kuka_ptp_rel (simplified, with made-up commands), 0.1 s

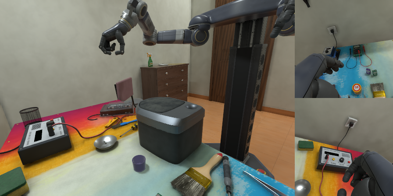R joints 44 96 -75 78 61 -77 66, 646 -253 344, 15 15 -98, 89 -46 7, 6, tips 18 30 107, 18 59 108, 6 43 74, -10 40 66, -21 39 60. L joints 61 79 -52 116 62 -92 65, 492 233 376, 24 -31 -92, -94 -32 -13, 96, tips 15 12 123, 21 -106 124, 4 -106 125, -13 -107 122, -28 -104 102. Torso joints 488. Camera 914 298 332, -59 -75 -29, -77 63 -6

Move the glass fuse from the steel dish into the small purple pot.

R: PTP_REL {A1 -3.39, A2 -0.22, A3 -0.33, A4 -5.49, A5 0.80, A6 1.49, A7 -5.94}
R: GRIP(0.3)
R: SET_thumb({thumb_x 0.3, thumb_y 1.5, thumb_z -0.1})
